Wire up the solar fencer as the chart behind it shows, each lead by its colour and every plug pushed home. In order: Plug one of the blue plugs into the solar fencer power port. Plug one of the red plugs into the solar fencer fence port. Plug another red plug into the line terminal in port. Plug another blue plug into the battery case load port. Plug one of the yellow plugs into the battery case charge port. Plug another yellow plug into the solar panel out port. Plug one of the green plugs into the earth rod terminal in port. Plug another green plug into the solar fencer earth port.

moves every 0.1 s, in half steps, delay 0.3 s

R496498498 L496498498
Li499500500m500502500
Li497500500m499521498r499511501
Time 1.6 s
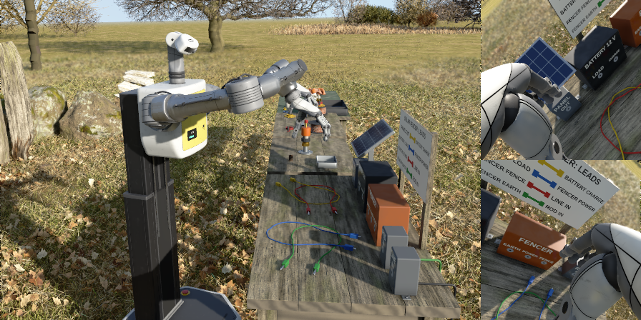C518 R563613672500600500592500462104t509490633i525612635m507613635r489613631e499562603 L573616797500600500408500538104t509510633i525388635m507387635r489387631e492610857

Li494500500m498547484r499545493
Li493500500m500557458r500563468
Lm501540454r501552444
Lm502516468r502523451
hold
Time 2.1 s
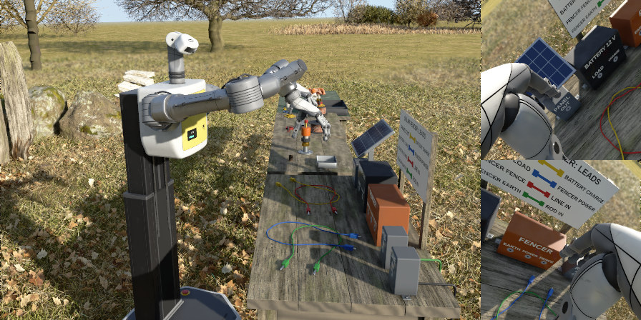C518 R563613672500600500592500462104t509490633i525612635m507613635r489613631e499562603 L573616797500600500408500538087t509510633i520388635m505425625r487420629e492610857

Lm500501493r500500492
Lt500498501i499501500
R489498489502502500500 Lt501494501i500504501m500500497
R478498471502506498500 Lt502491501i500507501
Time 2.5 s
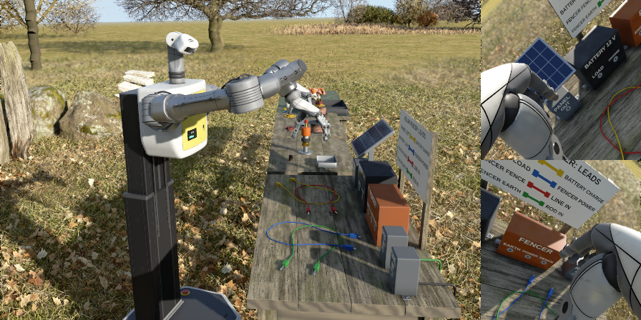C518 R563613672500600500592500462104t509490633i525612635m507613635r489613631e499562603 L573616797500600500408500538073t509510633i517389635m507453584r489457573e492610857

R463500450504510498500 Lt502490500i500507499
R449500431506514498500 L496496498i500504499
R439500418506516498500 Li500503498
R436500412506518498500 Lt501498499i500504499
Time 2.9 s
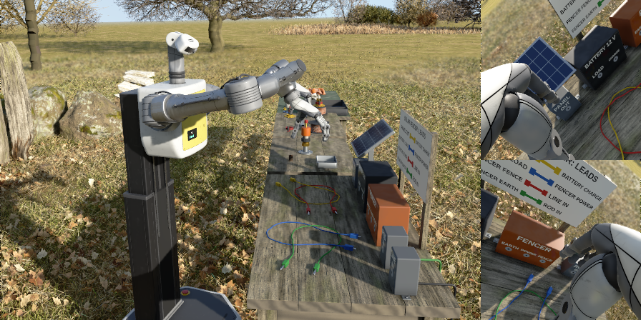C518 R561613668501600501591500459104t509490633i525612635m507613635r489613631e495562598 L573616797500600500408500538061t510504634i517399637m507453580r489457572e492610857

R436500412506518498500 Lt501495500i500507500
R436500412506518496500 Lt502491500i500509500
R436500412506518496500 Lt502490500i500511500
R434500414506518498500 Lt502489500i500511500
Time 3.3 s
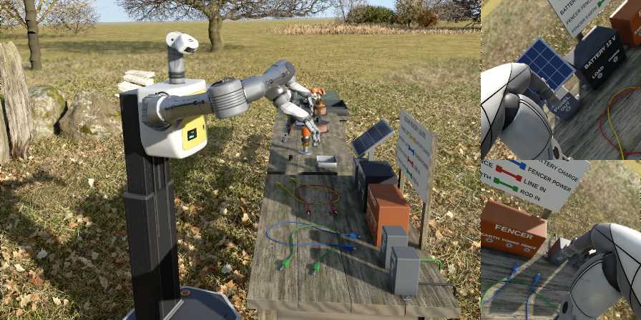C518 R548613651504600506585500448104t509490633i525612635m507613635r489613631e480562583 L573616797500600500408500538052t511497634i517404635m507453580r489457572e492610857

R434500414506518498500 Lt502489500i500511500
R436500412506518496500 Lt502491500i500510500
R436502412506518496500 Lt501493500i499505500
R436502414506516496500 Lt501493500i499504500
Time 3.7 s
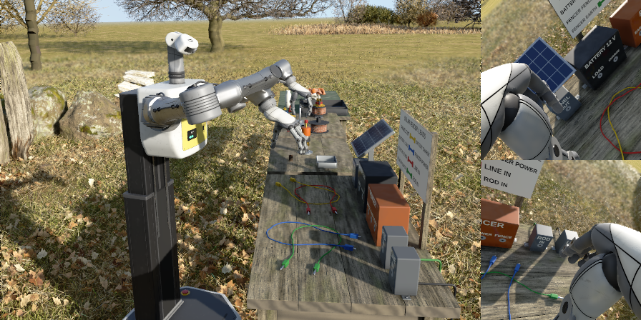C518 R535613633508599510578500437104t509490633i525612635m507613635r489613631e459563570 L573616797500600500408500538033t513484634i517418636m507453580r489457572e492610857

R436500414506516496500 Lt500494499i501511498m500500499r500499499
R436500414506518496500 Lt500502500i500502500m500500501
R438500416504518496500 Lt500500501m500500501
R441502422504516496500 Lt500499501
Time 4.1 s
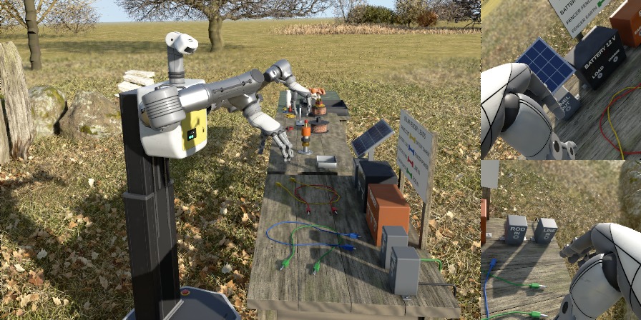C518 R522614614513598513569500428104t509490633i525612635m507613635r489613631e432562564 L573616797500600500408500538019t514474634i516425636m507453580r489457572e492610857

R452500437504514496500
R465498456502510496500 Lm500500499r500501501
R482498475500506498500
R493500490
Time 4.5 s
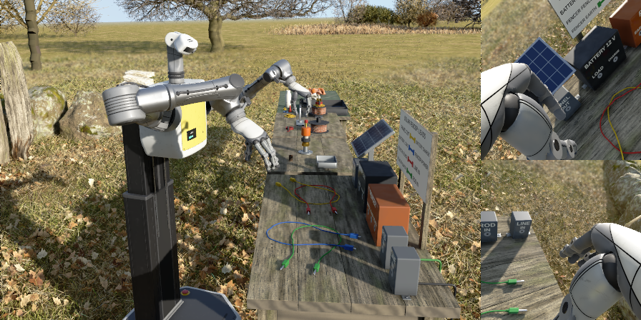C518 R510614597519597514560500420104t509490633i525612635m507613635r489613631e409559565 L573616797500600500408500538017t515473635i516427636m507453581r489456571e492610857

hold
hold
hold
hold
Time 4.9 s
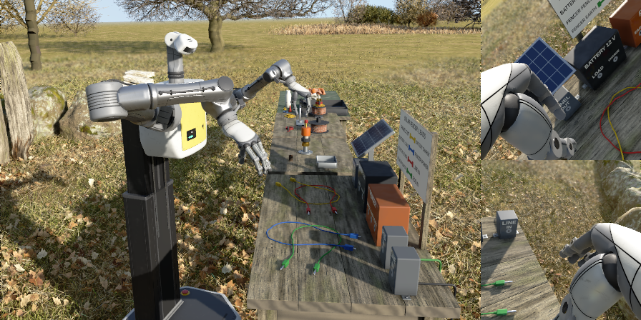C518 R507614592520597514557500418104t509490633i525612635m507613635r489613631e404558566 L573616797500600500408500538016t515472635i516427636m507453580r489457572e492610857

R496498500
R494498500 L494496500
hold
hold
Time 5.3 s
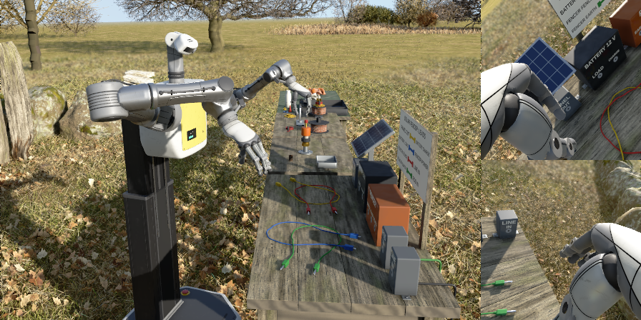C518 R507614592520597514557500418104t509490633i525612635m507613635r489613631e404558566 L573616797500600500408500538016t515472635i516427636m507453580r489457572e492610857

hold
R498498500
hold
L498500498
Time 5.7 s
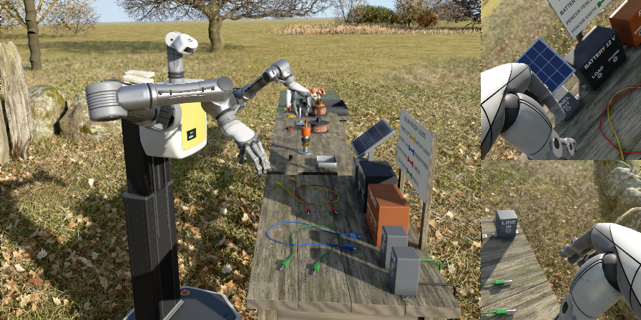C518 R506614592520597514557500418104t509490633i525612635m507613635r489613631e404558566 L573616797500600500408500538016t515472635i516427636m507453580r489457572e492610857

L502502494498500498500
L507504490496502498500
L513508483496502498500
L520510475494504496500e521512489
L524514466492506495500e525522484
L527518458490506495500e527522482
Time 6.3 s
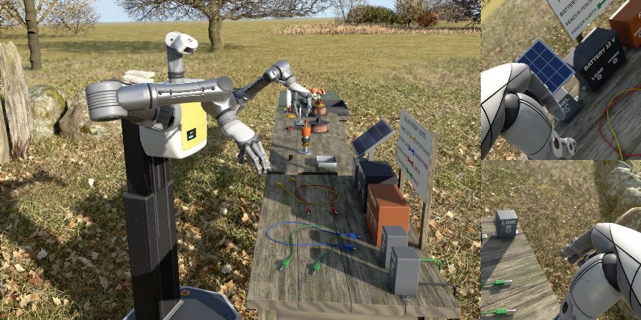C518 R506614592520597514557500418104t509490633i525612635m507613635r489613631e404558566 L574617795500600498408501539016t515472635i516427636m507453580r489457572e493611856

L531520450490506495500e533520480
L534520442488508493500
L538522431487510491500
L539524421487512491500
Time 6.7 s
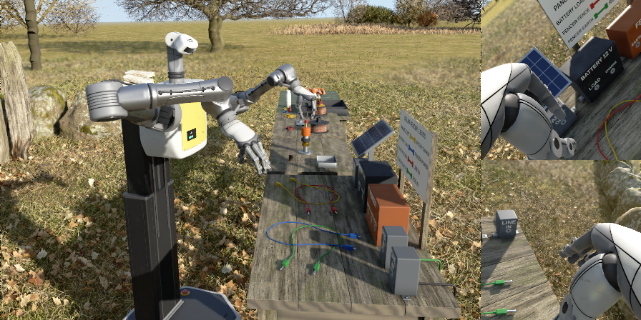C518 R506614592520597514557500418104t509490633i525612635m507613635r489613631e404558566 L580620787503600492410506542016t515472635i516427636m507453580r489457572e499615853

L538524411487514489500
L540520401487516487500e552524461
L539512393491518483500e557516456
L539502387496520474500e563510452
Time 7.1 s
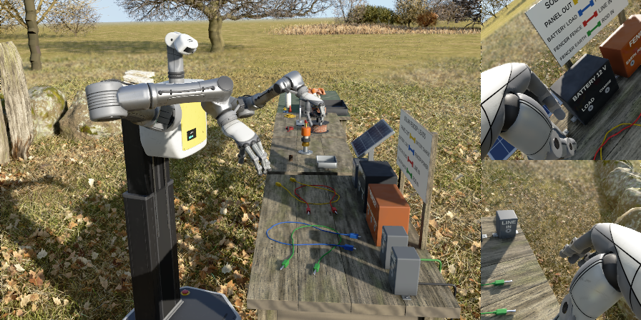C518 R506614592520597514557500418104t509490633i525612635m507613635r489613631e404558566 L589626771507598484414514549016t515472635i516427636m507453580r489457572e508620846

L538492381502522468500e569504447
L534482376504524464500e570496443
L526476368505528460500e570490439
L513472361507532455500e570482437
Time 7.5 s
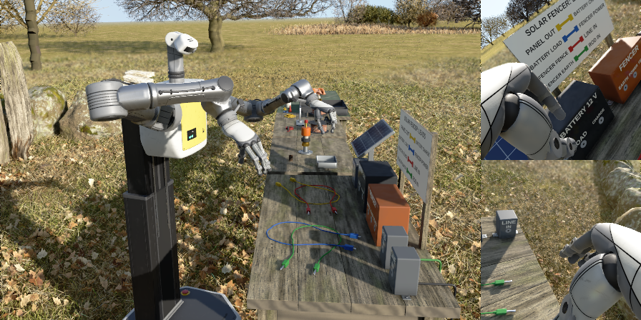C518 R506614592520597514557500418104t509490633i525612635m507613635r489613631e404558566 L599628748518596478424528559016t515472635i516427636m507453580r489457572e522621836

L501468358511536451500e570474433
L489466354513538449500e568466431
L474466351513542447500e566456430
L458456342508550439500e561452426
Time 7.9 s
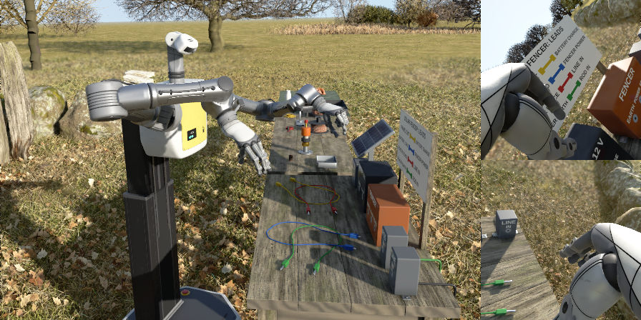C518 R506614592520597514557500418104t509490633i525612635m507613635r489613631e404558566 L605623719541589478449542575016t515472635i516427636m507453580r489457572e537617823

L433440328497564430500e555458422
L401438328491576426500e547470421
L368458346493584428500e539476421
L343490372502590432500e533478424
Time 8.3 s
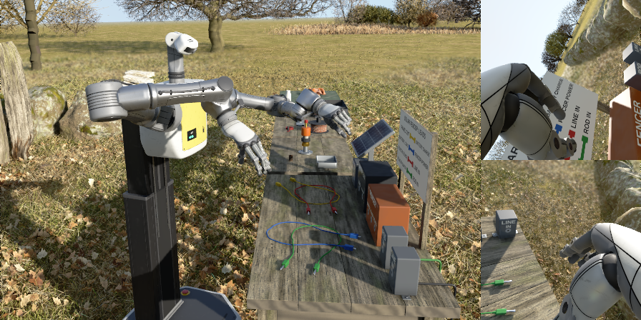C518 R506614592520597514557500418104t509490633i525612635m507613635r489613631e404558566 L600614685565568467496547588016t515472635i516427636m507453580r489457572e551607807

L327530401512594435500e529476424
L321564429522596436500e527472418
L323586453530596434500e524470410
L332600473534596432500e521466396
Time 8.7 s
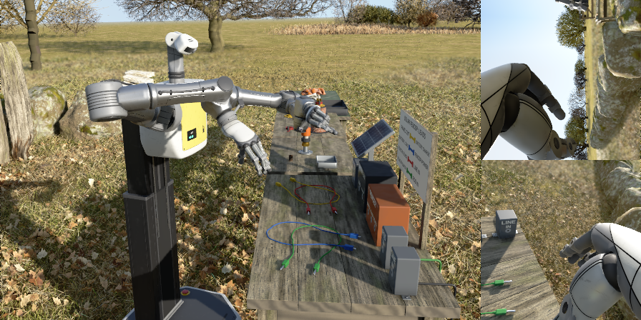C518 R506614592520597514557500418104t509490633i525612635m507613635r489613631e404558566 L571607653558534426568530567016t515472635i516427636m507453580r489457572e558601791

L351602492538596429500e517460385
L376604508539596427500e510452375
Re506498500 L413604524543590425500e500452376
Re506494500 L452598535545582425500e492452380
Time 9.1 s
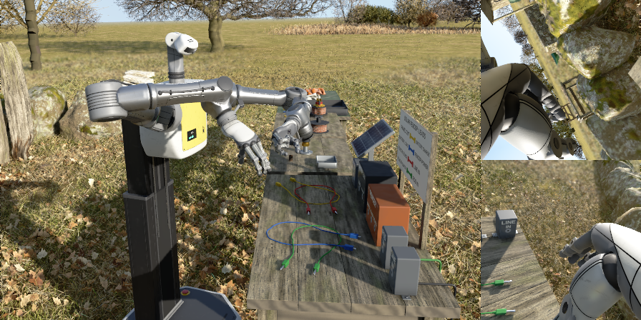C518 R506614592520597514557500418104t509490633i525612635m507613635r489613631e404558566 L533626642515533407597478508016t515472635i516427636m507453580r489457572e562593771

L493586541545572423500e485446385
L525570542547564425500e479448393
L548548537547554427500e471450396
L564528530544546429500e468452406
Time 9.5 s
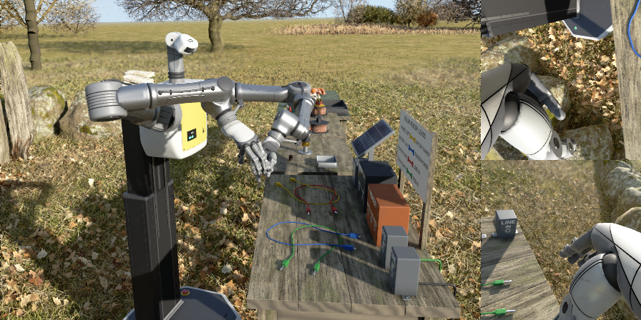C518 R506614592520597514557500418104t509490633i525612635m507613635r489613631e404557566 L516649648484561422556440443016t515472635i516427636m507453580r489457572e561583747

L572508521542538429500e464456412
L573488515538530433500e463466418
L569476510534524438500e463472428
L565468506528520444500e466474440
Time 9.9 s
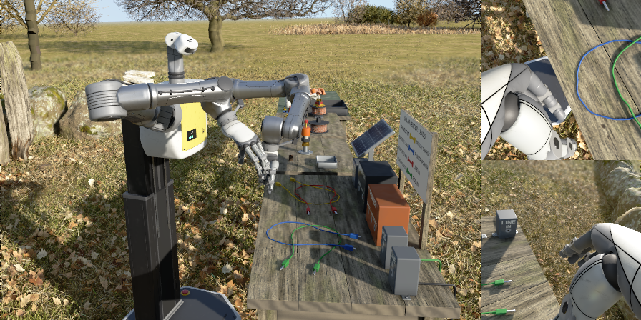C518 R506614592520597514557500418104t509490633i525612635m507613635r489613631e404558566 L528659656499586449497449414016t515472635i516427636m507453580r489457572e556573729

L556464500525514450500e466476446
L546462499519510457500e471482456
L536464500516508463500e476488464
L526470500512506471500e480492471
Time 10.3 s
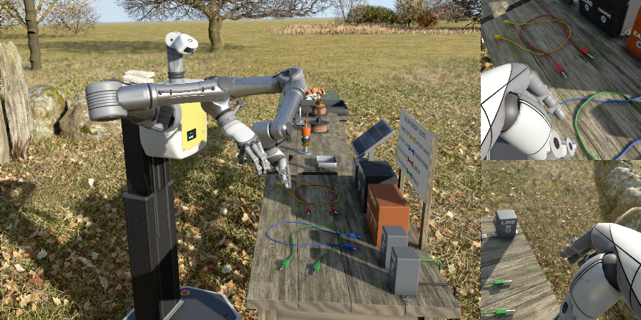C518 R506614592520597514557500418104t509490633i525612635m507613635r489613631e404557566 L544655658529590468465479409016t515472635i516427636m507453580r489457572e549566717

L516478499507502480500e484498477
L508486501503500488500
L502494502
hold
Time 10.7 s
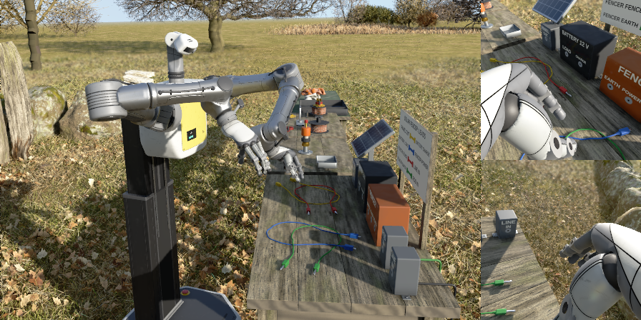C518 R506614592520597514557500418104t509490633i525612635m507613635r489613631e404558566 L553648658549584475458498409016t515472635i516427636m507453580r489457572e545564712

hold
hold
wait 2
L500500506
hold
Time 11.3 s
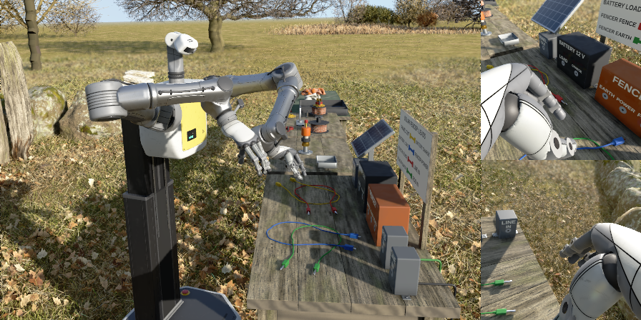C518 R506614592520597514557500418104t509490633i525612635m507613635r489613631e404557566 L554647658552582476458500409016t515472635i516427636m507453580r489457572e545564711

hold
hold
L514512501e496498494
L532528498e493504488
L550546495e499522492
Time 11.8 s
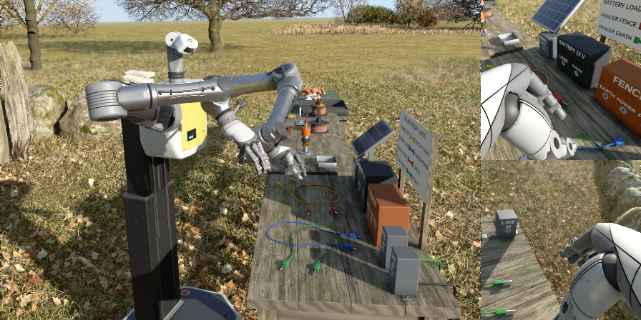C518 R506614592520597514557500418104t509490633i525612635m507613635r489613631e404557566 L554647658552582476458500409016t515472635i516427636m507453580r489457572e545564711

L564558496
R500498504 L572566495500502500500e514562505
L574568495e512570503
L574570495
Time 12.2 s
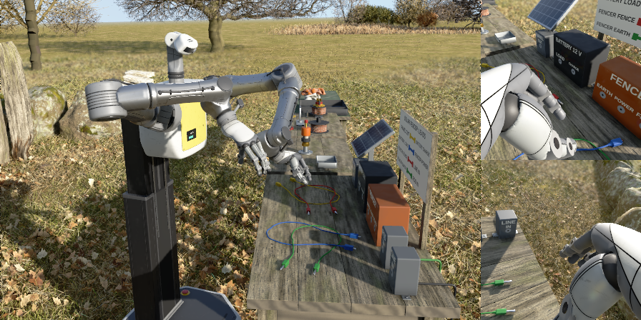C518 R506614592520597514557500418104t509490633i525612635m507613635r489613631e404557566 L562654657552582476458500409016t515472635i516427636m507453580r489457572e545568710

L572570493
L568570494
L558574496
L540574499
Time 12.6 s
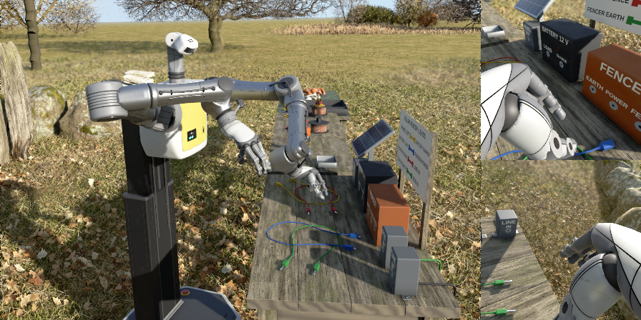C518 R506614592520597514557500418104t509490633i525612635m507613635r489613631e404558566 L578670655552582476458501409016t515472635i516427636m507453580r489457572e546581710

L522570501
L508556503
L500538502
L498518502
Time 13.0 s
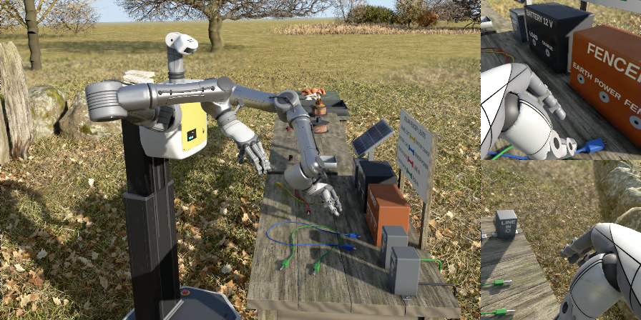C518 R506614592520597514557500418104t509490633i525612635m507613635r489613631e404558566 L589686654552582476458501409016t515472635i516427636m507453580r489457572e544596708

L496506502
hold
hold
L510506497
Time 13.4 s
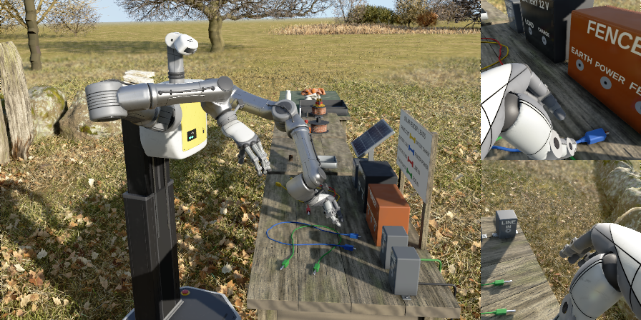C518 R506614592520597514557500418104t509490633i525612635m507613635r489613631e404558566 L590693653552582476457500410016t515472635i516427636m507453580r489457572e543600708

L520516493
L525522490
L527524490498502498500
L529524488
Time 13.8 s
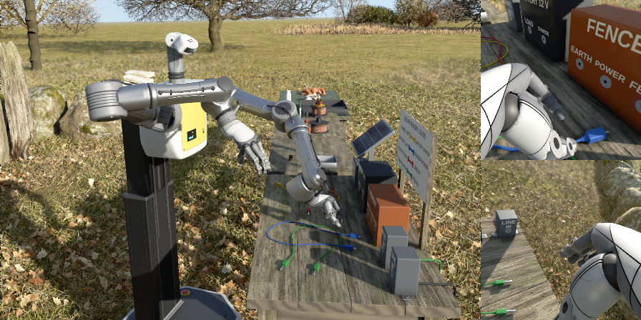C518 R506614592520597514557500418104t509490633i525612635m507613635r489613631e404558566 L591695653552582476457500410016t515472635i516427636m507453580r489457572e541603707

L527522488
L523518490
L516514495
L508506499
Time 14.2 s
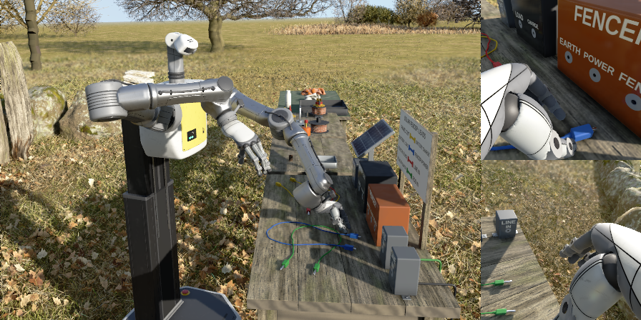C518 R506614592520597514557500418104t509490633i525612635m507613635r489613631e404558566 L598700650552582475457500410016t515472635i516427636m507453580r489457572e536611703

hold
L498498502
hold
hold
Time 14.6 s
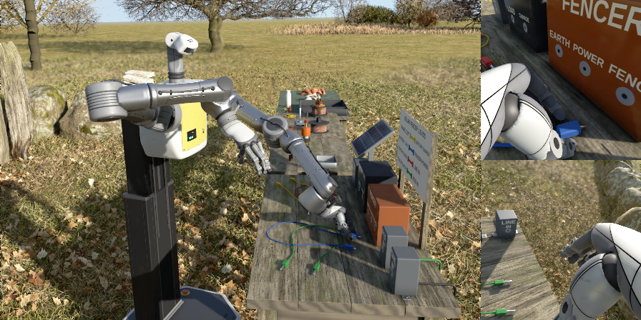C518 R506614592520597514557500418104t509490633i525612635m507613635r489613631e404558566 L601703648552582475457500410016t515472635i516427636m507453580r489457572e532615701

L498496504
hold
Lt501495500i500505500
L496496504t501494500i500506500e499510508
L496494504t501494500i500506500e500510506
L496496506t501495500i501507500
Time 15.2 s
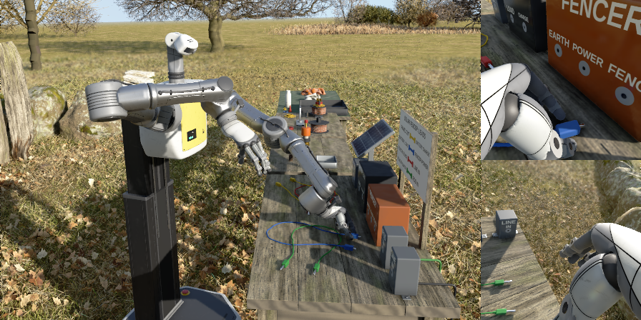C518 R506614592520597514557500418104t509490633i525612635m507613635r489613631e404558566 L601703648552582475457500410016t515472635i516427636m507453580r489457572e532615701

Lt501495500i501507500
Lt501495500i501507500
Lt501492498i501508497r500500499
Lt502478492i504522491m500500497r500500497
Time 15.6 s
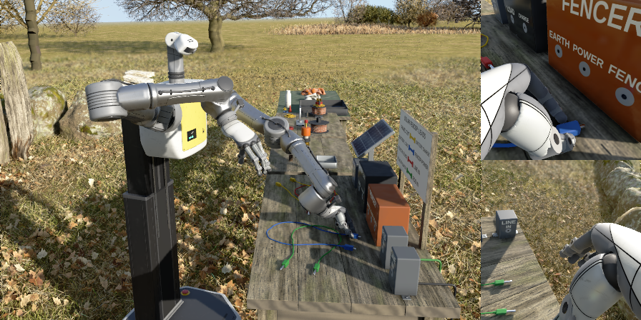C518 R506614592520597514557500418104t509490633i525612635m507613635r489613631e404558566 L601703648552582475457500410005t516465635i517435636m507453580r489457572e533616703

Lt504466484i506533482
Lt505463482i507536480m500500496r500500497
Lt505463482i506537479m500500497r500500497
Lt505463482m500500497r500500497
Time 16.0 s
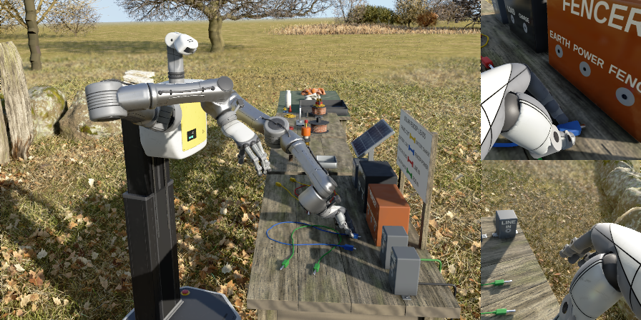C518 R506614592520597514557500418104t509490633i525612635m507613635r489613631e404558566 L601703648552582475457500410002t516463635i518437636m507453578r489457570e533616703

L498486504t505463482m500500497r500500497
L498466504t505463482m500500497r500499497
L500442504t505463482m500500497r500499497
L500422502t505463482m500500497r500499497
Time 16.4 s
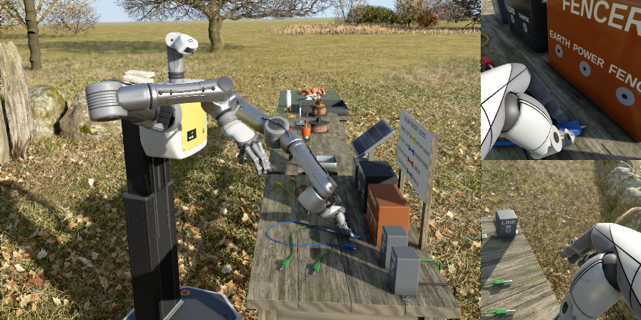C518 R506614592520597514557500418104t509490633i525612635m507613635r489613631e404558566 L601703648552582475457500410001t516463634i517438636m507453574r489457566e534615703

L498414506496498502500t505463482m500500497
L497414512488492507500t505463482m500499497r500499498e543442539
L497432520483488509500t505463482e541456547
L498462526477484512500t505463482r500498499e535474550
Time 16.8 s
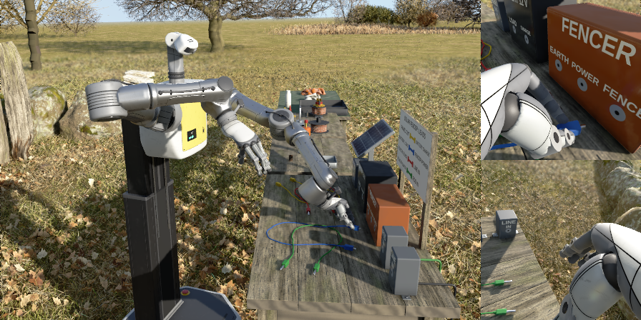C518 R506614592520597514557500418104t509490633i525612635m507613635r489613631e404558566 L601690648552581475457500410001t516463634i517438636m507453570r489456562e542602707

L496486528471482512500t505463482e531490550
L494498528469482512500t505463482e529498552
L494500530469482512500t505463482e527502552
L494502530471482510500t505463482
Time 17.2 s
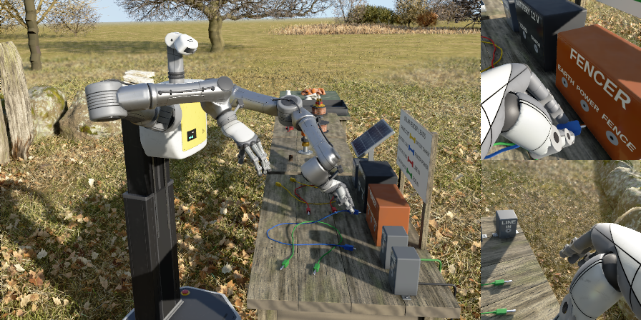C518 R506614592520597514557500418104t509490633i525612635m507613635r489613631e404558566 L600679652549581468466484407002t516463634i517438636m507452568r489454560e551595719

L494502530470482508500t505463482
L496506530470482508500t505463482
L508514526472484508500t505463482
L525532518476488506500t505463482
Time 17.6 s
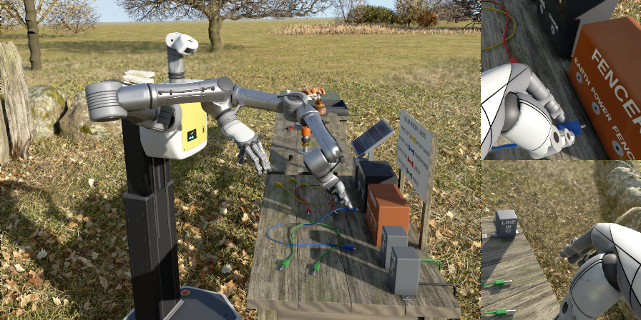C518 R506614592520597514557500418104t509490633i525612635m507613635r489613631e404558566 L599679657549576457480461410002t516463634i517438636m507452568r489453560e557595731

L537542510484492503500t505463482
L538542504492496501500t505463482
L534536500t505463482
L528528500t505463482
